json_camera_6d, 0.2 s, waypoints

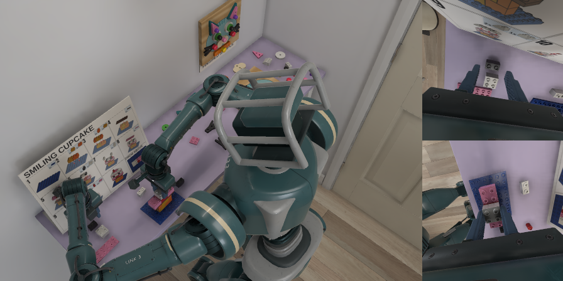R -170 171 1397, -1 59 80, -77 -51 37, 30. L -399 266 1380, -1 60 80, 61 -63 47, 50. Base. Camera 1322, 0 -59 -81
{"right": {"position": [-0.170, 0.171, 1.397], "rotation": [-0.633, 0.618, -0.466, -0.774, -0.515, 0.368], "gripper": 0.030}, "left": {"position": [-0.399, 0.266, 1.380], "rotation": [-0.792, -0.494, 0.359, 0.610, -0.634, 0.475], "gripper": 0.050}, "base": [0.000, 0.000, 0.000]}

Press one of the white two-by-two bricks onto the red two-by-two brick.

{"right": {"position": [-0.170, 0.179, 1.408], "rotation": [-0.643, 0.614, -0.458, -0.766, -0.522, 0.375], "gripper": 0.000}, "left": {"position": [-0.400, 0.267, 1.380], "rotation": [-0.786, -0.497, 0.367, 0.618, -0.633, 0.466], "gripper": 0.050}, "base": [0.000, 0.000, 0.001]}
